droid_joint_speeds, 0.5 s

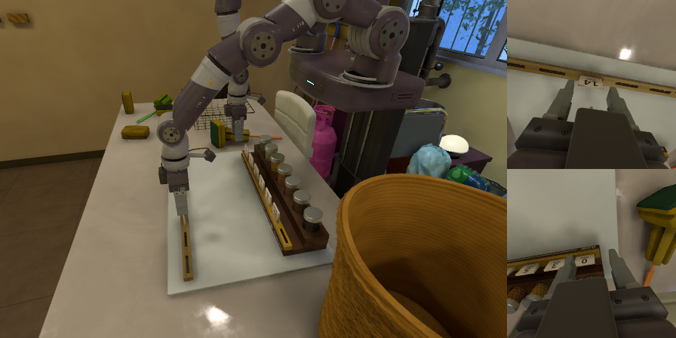R joints -11 47 31 112 -2 -10 12, 323 -138 122, 0 1 -100, 0 -100 -1, 59. L joints -1 65 46 29 0 40 2, 542 179 81, 0 0 -100, 1 -100 0, 59. Torso joints 988. Base. Camera 512 809 582, -22 -81 -54, -97 24 3

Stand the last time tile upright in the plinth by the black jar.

[0.00, 0.00, 0.00, 0.00, 0.00, 0.00, 0.00, 0.38, 0.00, 0.27, -0.13, -0.12, 0.00, -0.04, -0.02, 0.38, 0.000, 0.000, 0.000, 0.000]
